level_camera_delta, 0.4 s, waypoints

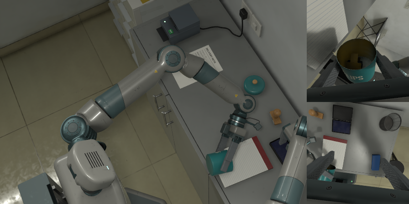R 308 1565 513, 0 100 0, 42 0 -91, 128. L 67 1778 565, -41 38 -83, 30 -80 -52, 86. Camera 1864, -10 90 43, 99 11 0

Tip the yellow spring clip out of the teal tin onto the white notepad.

R500500500500500500500 L508494502494500520490
